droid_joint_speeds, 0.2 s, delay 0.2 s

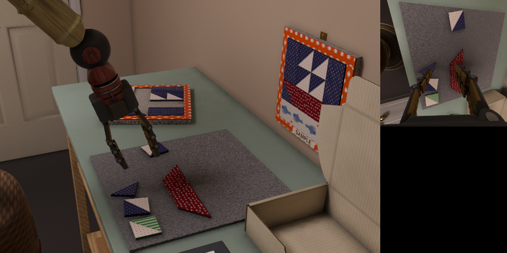R joints 4 -18 34 122 1 24 83, 455 -24 100, 31 -1 -95, 95 4 31, 66. Torso joints 119. Base. Camera 271 -937 653, 29 84 -46, 95 -32 0

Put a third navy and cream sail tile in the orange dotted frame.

[0.32, 0.30, -0.02, -0.20, 0.02, 0.37, -0.01, 0.50, 0.000, 0.000, 0.000, 0.00]
